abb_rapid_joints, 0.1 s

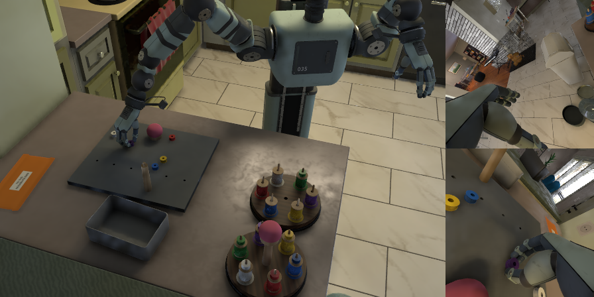R joints 149 31 -67 106 -30 4 -12, 316 -630 30, 0 1 -100, 73 -69 0, 16, tips 13 25 105, 20 53 106, 5 54 105, -8 34 55. L joints 169 23 49 111 67 -28 2, 446 167 280, 0 0 -100, -96 -29 0, 81, tips 13 10 103, 18 -89 104, 3 -89 105, -11 -90 102. Torso joints 718. Base. Camera 1383 -436 910, -75 7 -66, 9 100 0
T_ROB_R: MoveAbsJ [148.5,31.3,-67.5,106.2,-30.5,4.0,-12.1], vmax, fine, tool0;
T_ROB_R: g_MoveTo 16.0;
T_ROB_R: Set_thumb [12.8,24.8,104.8];
T_ROB_R: Set_index [20.3,52.9,105.7];
T_ROB_R: Set_middle [5.3,53.9,105.4];
T_ROB_R: Set_ring [-8.3,33.8,55.5];
T_ROB_L: MoveAbsJ [169.2,22.5,48.7,111.4,66.7,-27.5,1.7], vmax, fine, tool0;
T_ROB_L: g_MoveTo 80.6;
T_ROB_L: Set_thumb [12.6,10.3,103.3];
T_ROB_L: Set_index [17.7,-89.0,104.3];
T_ROB_L: Set_middle [3.4,-89.5,105.3];
T_ROB_L: Set_ring [-10.6,-90.1,102.1];
Set_torso [717.8];
Set_base [0.0,0.0,0.0];

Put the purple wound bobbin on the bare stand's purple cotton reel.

T_ROB_R: g_MoveTo 1.1;
T_ROB_R: Set_thumb [12.8,27.8,103.8];
T_ROB_R: Set_index [19.3,50.9,104.7];
T_ROB_R: Set_middle [5.2,53.8,105.3];
T_ROB_R: Set_ring [-8.3,33.1,55.5];
Set_base [0.1,0.0,0.0];
